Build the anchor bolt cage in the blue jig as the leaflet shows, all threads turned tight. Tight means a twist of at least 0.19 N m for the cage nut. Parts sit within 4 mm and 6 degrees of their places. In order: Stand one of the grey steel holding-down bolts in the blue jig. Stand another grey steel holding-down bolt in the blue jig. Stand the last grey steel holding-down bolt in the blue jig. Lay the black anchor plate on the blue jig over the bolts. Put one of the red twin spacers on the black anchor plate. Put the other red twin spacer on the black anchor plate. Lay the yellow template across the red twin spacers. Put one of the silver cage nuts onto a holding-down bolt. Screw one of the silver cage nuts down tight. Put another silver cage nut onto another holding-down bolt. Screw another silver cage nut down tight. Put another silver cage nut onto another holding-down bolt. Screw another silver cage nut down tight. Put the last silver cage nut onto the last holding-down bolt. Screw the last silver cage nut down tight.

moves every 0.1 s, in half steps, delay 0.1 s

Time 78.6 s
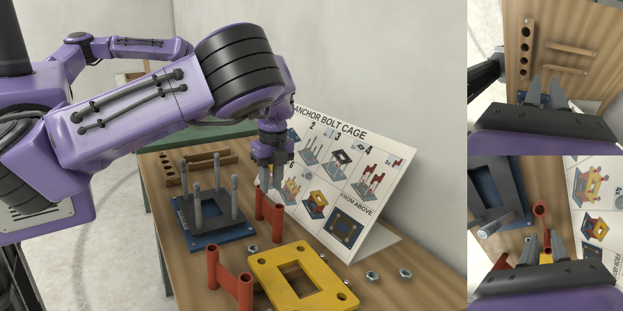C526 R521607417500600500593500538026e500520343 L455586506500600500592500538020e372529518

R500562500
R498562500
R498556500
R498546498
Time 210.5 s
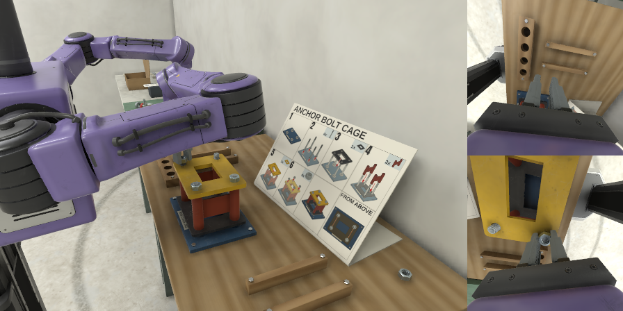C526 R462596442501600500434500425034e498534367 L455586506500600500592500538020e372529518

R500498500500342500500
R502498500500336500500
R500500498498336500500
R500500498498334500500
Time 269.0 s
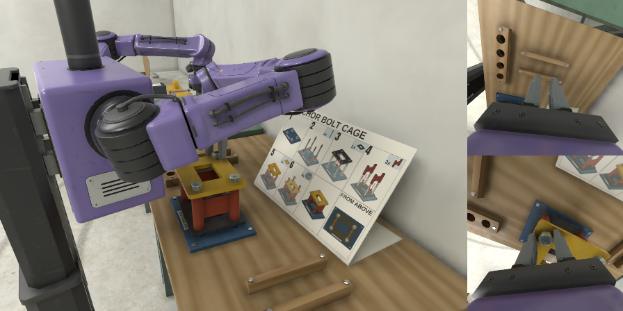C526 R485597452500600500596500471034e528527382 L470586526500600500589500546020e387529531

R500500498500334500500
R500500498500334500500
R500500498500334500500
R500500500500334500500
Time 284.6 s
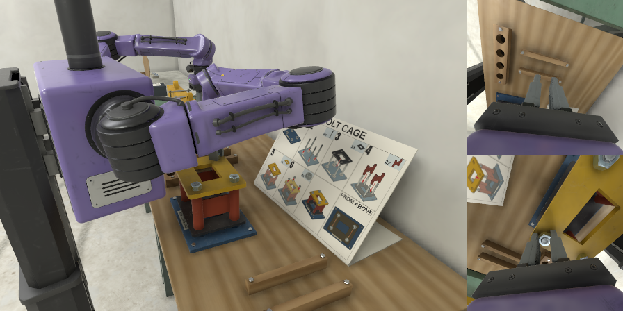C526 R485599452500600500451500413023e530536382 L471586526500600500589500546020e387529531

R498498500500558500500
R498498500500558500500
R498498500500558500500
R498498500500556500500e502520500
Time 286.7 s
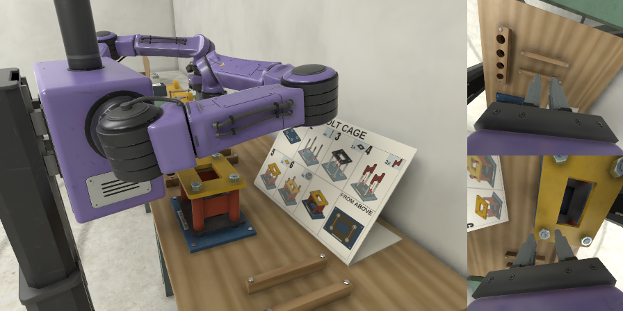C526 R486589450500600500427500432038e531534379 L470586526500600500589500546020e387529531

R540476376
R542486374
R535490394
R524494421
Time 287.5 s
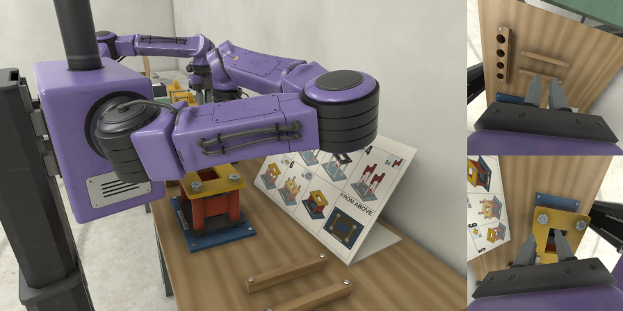C526 R494582423500600500427500432038e533532349 L470586526500600500589500546020e387529531

hold
hold
hold
hold
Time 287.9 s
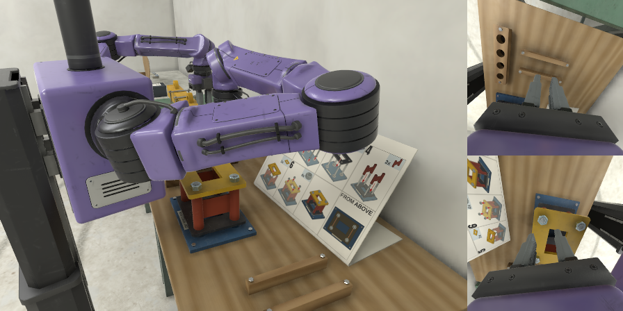C526 R494582423500600500427500432038e533532348 L470586526500600500589500546020e387529531

hold
hold
hold
hold
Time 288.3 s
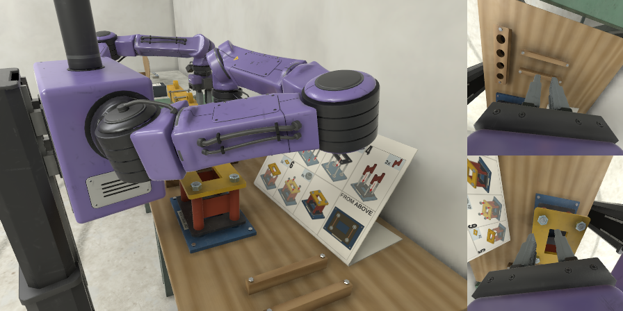C526 R494582423500600500427500432038e533532349 L470586526500600500589500546020e387529531

done
